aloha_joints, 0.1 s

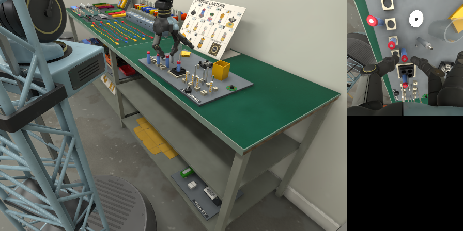R joints 1 37 -12 116 11 24 21, 649 -123 889, 6 -5 -100, 75 -66 8, 29, tips 0 -27 176, 30 126 155, 0 25 178, -30 126 155. Torso joints 536. Camera -335 -523 1288, 75 27 -60, 36 -93 2
[0.018, 0.644, -0.208, 2.024, 0.197, 0.425, 0.369, 0.19, 0.000, -0.027, 0.176, 0.030, 0.126, 0.155, 0.000, 0.025, 0.178, -0.030, 0.126, 0.155, 0.536]

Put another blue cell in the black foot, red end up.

[0.021, 0.650, -0.204, 2.027, 0.198, 0.416, 0.366, 0.19, 0.000, -0.027, 0.176, 0.030, 0.126, 0.155, 0.000, 0.025, 0.178, -0.030, 0.126, 0.155, 0.536]
